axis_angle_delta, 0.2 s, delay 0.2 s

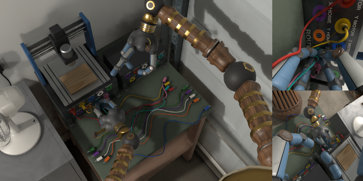R 792 -240 1163, -27 55 -79, 95 27 -14, 32, tips 0 -26 163, 146 0 158, 0 26 163, -146 0 157. L 898 -92 864, 97 -1 -26, 19 71 68, 8, tips 0 13 179, 15 0 179, 1 -14 179, -13 0 179. Base. Camera 158 166 2301, 42 -27 -87, -58 -81 -3

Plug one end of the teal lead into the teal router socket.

right position: 0.0 0.0 0.0; rotation: -0.26 0.96 0.09 0.1; gripper: 3.2; thumb: 0.0 0.0 0.0; index: 0.0 0.0 0.0; middle: 0.0 0.0 0.0; ring: 0.0 0.0 0.0
left position: 1.6 -0.1 -0.1; rotation: -0.02 -0.02 1.00 3.2; gripper: 0.0; thumb: 0.0 -2.2 -1.5; index: -3.3 0.0 -2.3; middle: 0.0 3.2 -2.3; ring: 3.3 0.0 -2.4
base: -0.1 0.0 0.0
